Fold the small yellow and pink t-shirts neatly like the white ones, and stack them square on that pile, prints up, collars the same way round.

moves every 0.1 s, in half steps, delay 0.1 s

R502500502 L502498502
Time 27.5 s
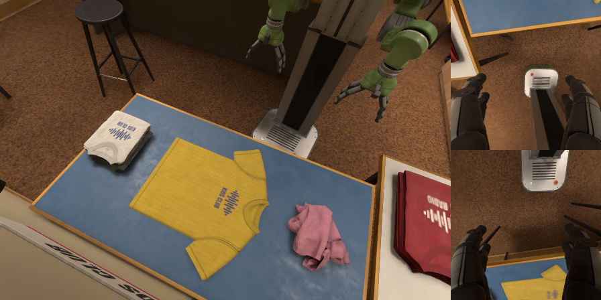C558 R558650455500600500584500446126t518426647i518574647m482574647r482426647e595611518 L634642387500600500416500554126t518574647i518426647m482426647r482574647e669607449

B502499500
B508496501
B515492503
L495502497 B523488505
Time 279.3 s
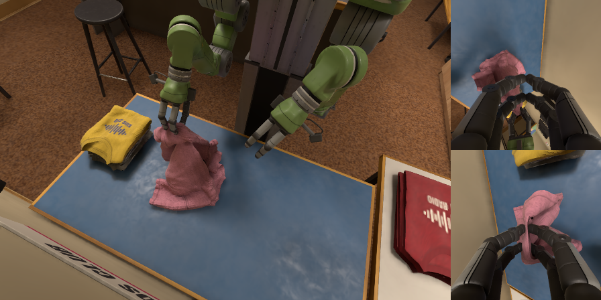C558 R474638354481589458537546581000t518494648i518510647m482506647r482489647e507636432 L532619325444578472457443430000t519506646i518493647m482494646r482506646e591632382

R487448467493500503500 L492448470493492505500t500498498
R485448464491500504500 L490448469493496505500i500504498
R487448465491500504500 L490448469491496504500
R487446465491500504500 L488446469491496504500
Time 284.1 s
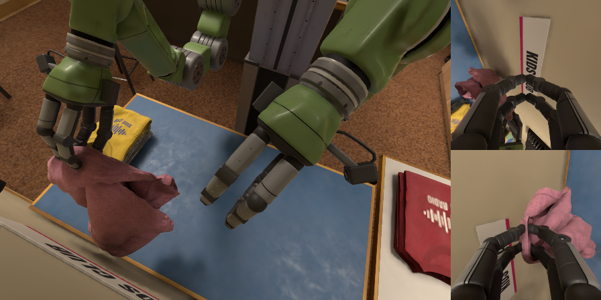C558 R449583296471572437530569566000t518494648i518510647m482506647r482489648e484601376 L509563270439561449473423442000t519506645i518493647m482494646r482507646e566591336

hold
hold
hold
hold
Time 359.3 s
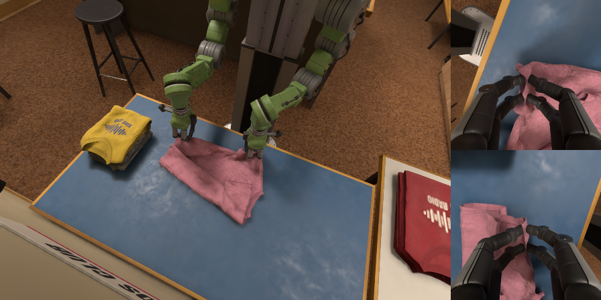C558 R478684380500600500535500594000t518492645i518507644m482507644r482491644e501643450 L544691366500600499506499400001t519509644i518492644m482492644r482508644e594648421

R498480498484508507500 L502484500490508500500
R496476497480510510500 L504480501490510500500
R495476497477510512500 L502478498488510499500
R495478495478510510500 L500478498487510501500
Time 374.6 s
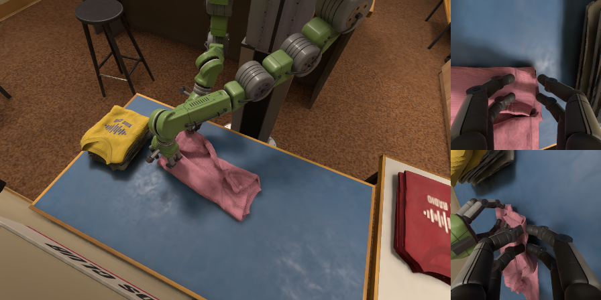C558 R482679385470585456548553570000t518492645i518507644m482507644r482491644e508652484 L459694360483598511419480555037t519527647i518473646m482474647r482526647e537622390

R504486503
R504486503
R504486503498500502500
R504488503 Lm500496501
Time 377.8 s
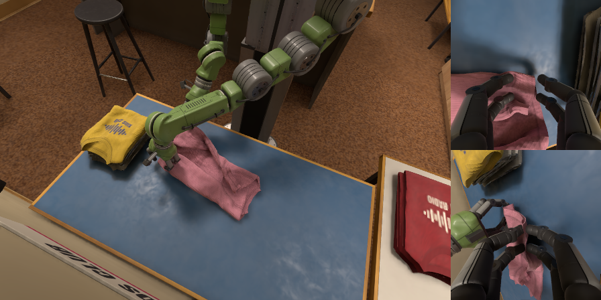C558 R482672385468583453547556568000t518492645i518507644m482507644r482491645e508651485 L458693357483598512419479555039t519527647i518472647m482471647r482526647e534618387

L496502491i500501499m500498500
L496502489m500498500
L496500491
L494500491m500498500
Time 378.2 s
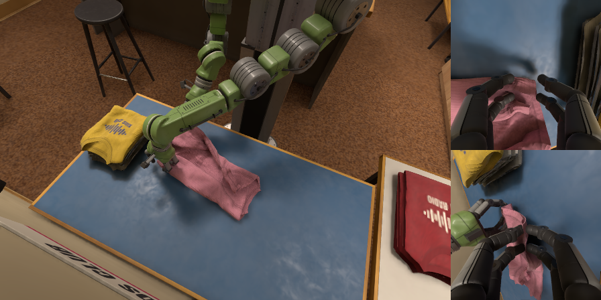C558 R482672386468583453547556568000t518492645i518507644m482507644r482491645e508651485 L456694355483598512419479555037t519527647i518473647m482472647r482526647e532615385

L496502491
L496500491m500499501
hold
hold
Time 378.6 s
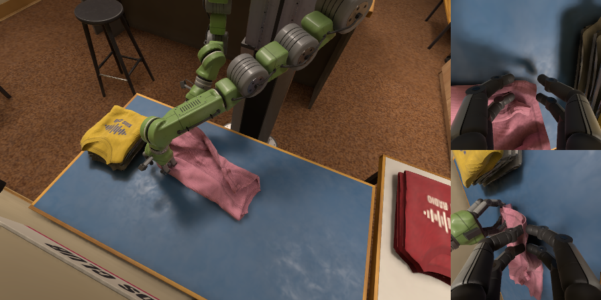C558 R482672386468583453547556568000t518492645i518507644m482507644r482491645e508651485 L455694353483598512419479555037t519527647i518473646m482473646r482526647e529610383

hold
hold
Le505520503
hold
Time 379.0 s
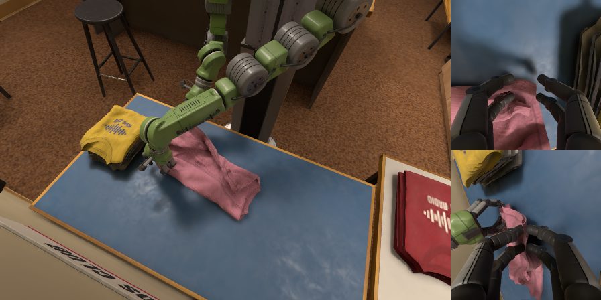C558 R482672386468583453547556568000t518492645i518507644m482507644r482491645e508651485 L455694352483598512419479555037t519527647i518473646m482473647r482526647e529610383

Lm500499500
hold
hold
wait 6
R505504503502500500500
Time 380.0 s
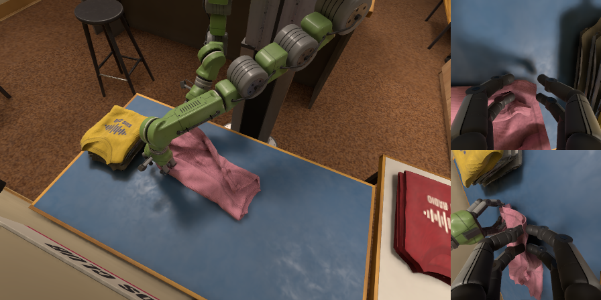C558 R482672386468583453547556568000t518492645i518507644m482507644r482491645e508652485 L455694352483598512419479555037t519527647i518473646m482473646r482526647e530612383

R507510508504500499500 Lm500499501
R508518510507498495500
R510524512509498494500
R510526512509498494500
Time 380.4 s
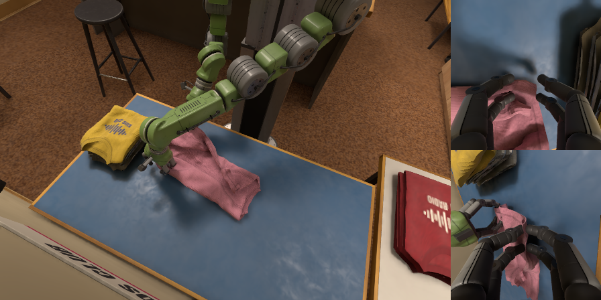C558 R483675387470585456548553570000t518492645i518507644m482507644r482491645e508652485 L455694352483598512419479555037t519527647i518473646m482473647r482526647e530612383

R508526510512498492500
R507528508514498491500
R507528508517500489500
R507528508519500488500
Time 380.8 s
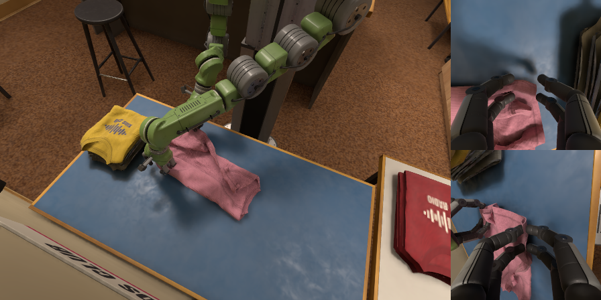C558 R485682389476590464550543575000t518492645i518507644m482507644r482491645e508652484 L455694352483598512419479555037t519527647i518473646m482473647r482526647e530612383

R505528505519500488500
R504524503514500491500
R504516503509500494500
R504506503505500495500
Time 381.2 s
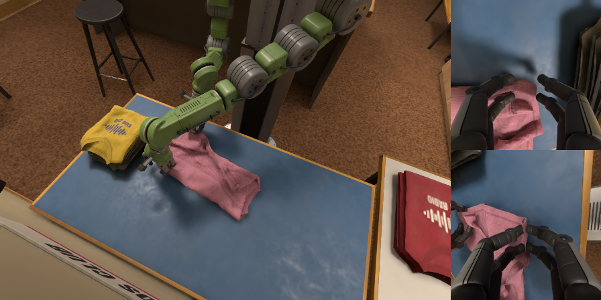C558 R486688390483595475553530580000t518492645i518507644m482507644r482492645e508652478 L455694352483598512419479555037t519527647i518473646m482473647r482526647e530612383

R502502502502500498500
Lm500498500
hold
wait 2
R502496500502500498500 L502488500
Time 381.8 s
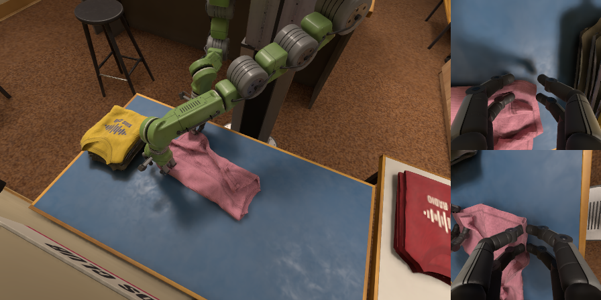C558 R485688390484596477553528580000t518492645i518507644m482507644r482492645e508653477 L455694352483598512419479555037t519527647i518473646m482473646r482526647e530612383

R500494498 L504476501
R499490494505500497500 L504462501m500499501e515518507
R498488491505500497500 L508454502m500501500e515518507
R497488493505500497500 L510450502e511512504
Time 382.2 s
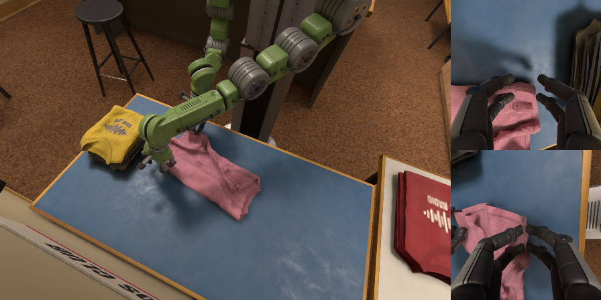C558 R485687390486597479553526581000t518492645i518507644m482507644r482492645e508652475 L455690352483598512419479555037t519527647i518473646m482472647r482526647e531615384

R497488493505500497500 L512454502
R496492491507500497500 L516458503
R494492491509500496500 L522460501498498498500t500501499r500501500
R496492491509500496500 L542464495
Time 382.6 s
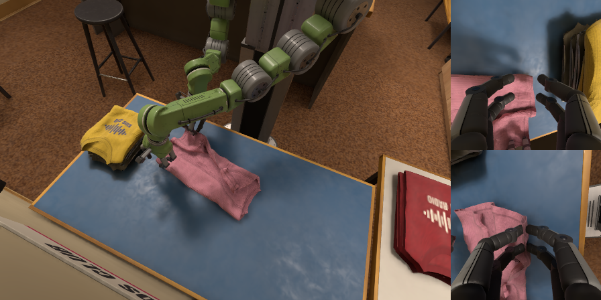C558 R484685388488598483554521582000t518492645i518507644m482507644r482492645e507650470 L457680352482598511419479555037t519527647i518473646m482473647r482526647e534618385

R494492489507500495500 L561466490498498498500t500501500
R496494489507500495500 L581468486500498498500
R494494489509500496500 L589470484500498498500i500499500m500499500
R494494489509500496500 L592474482499498496500
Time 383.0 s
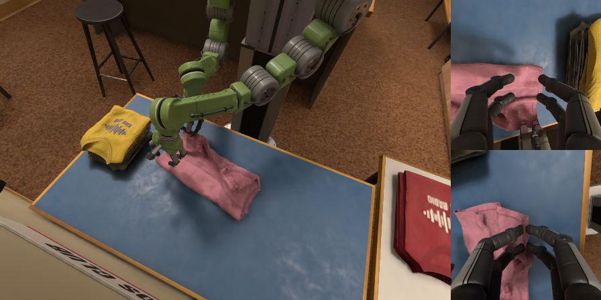C558 R482684386492599489554514583000t518492645i518507644m482507644r482492645e506649463 L468673350483598510418481554038t519528647i518473646m482473647r482527647e542624387

R492496488508500493500 L590478480499498496500
R490498488509500494500 L584484481499498496500
R491500486512500492500 L580490480499498494500
R491500484512500492500 L580492478497498493500
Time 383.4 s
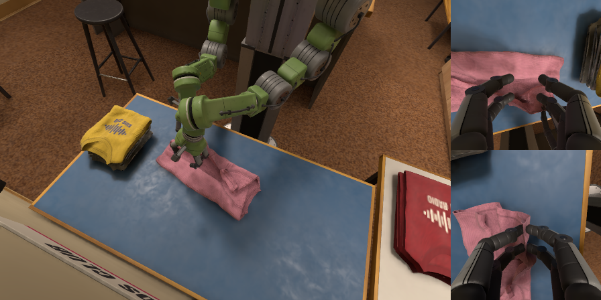C558 R481684383497600495555506583000t518492645i518507644m482507644r482492644e504646456 L487668346484598508417482553039t519528647i518472646m482472647r482527647e554628388

R489502483514500491500 L581492476497496493500
R489504483514500491500 L574492479497498493500
R489504483514500493500 L565494481497498493500
R489506485512500492500 L550498486499498494500
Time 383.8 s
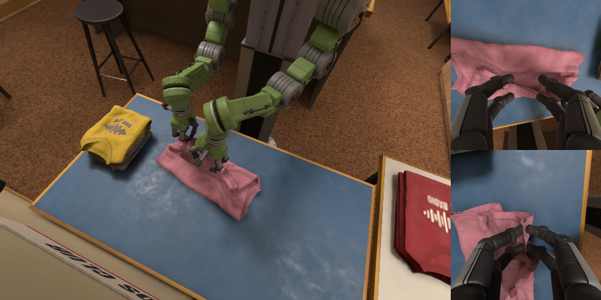C558 R478685380504600506555493583000t518492645i518507644m482507644r482492644e500642447 L503666341487599506415486551039t519528647i518472646m482472647r482527647e562629389

R491506486512500490500 L535498491
R491508486512500490500e489490475 L524498493499500496500e510486502
R490510488514500493500e490498480 L519500496e509486504
R492512488514500493500 L515500499
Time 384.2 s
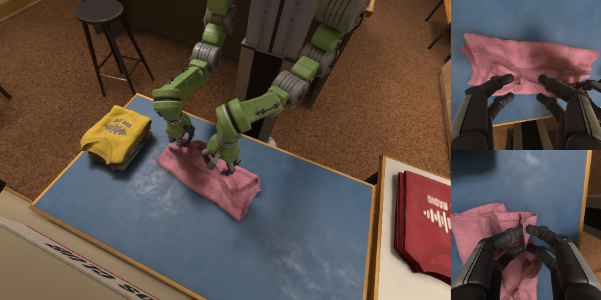C558 R476686376510598515554482582000t518492645i518507644m482507644r482492644e497638438 L511666339490599505414489550039t519528647i518472646m482472647r482527647e566628390

R493514486514500493500 L512500501
R494510489509500494500 L506498499
R497508495507500495500
Re492462488
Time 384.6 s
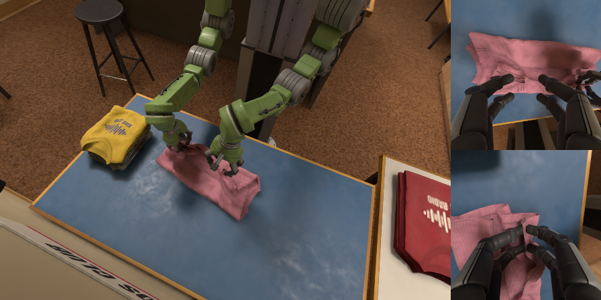C558 R475689374516596525552471580000t518492645i518507644m482507644r482492644e493636430 L513666338491599505414490550039t519528647i518472646m482472647r482527647e568627390

hold
R502498502
hold
Re497464495 L502498500
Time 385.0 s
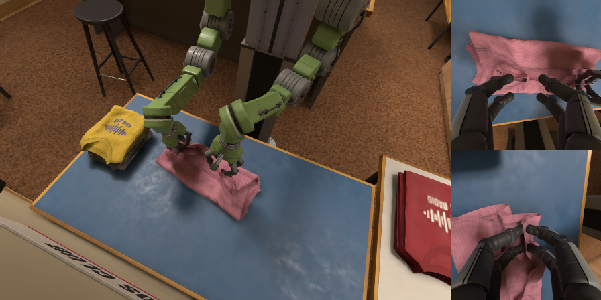C558 R474690374517595526552469580000t518492645i518507644m482507644r482492644e493635429 L513666338491599505414490550039t519528647i518472646m482472647r482527647e568627390

hold
hold
hold
hold
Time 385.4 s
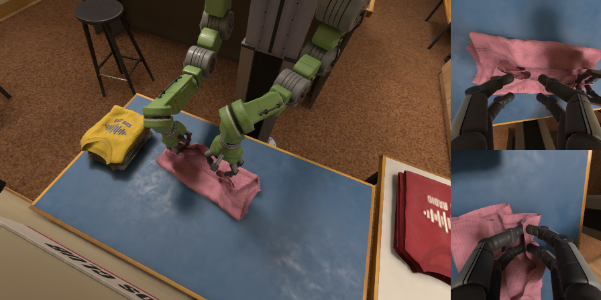C558 R474690374516595526552469580000t518492645i518507644m482507644r482492644e493635429 L513666338491599505414490550039t519528647i518472646m482472647r482527647e568627390

hold
hold
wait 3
R497500504
R493500505
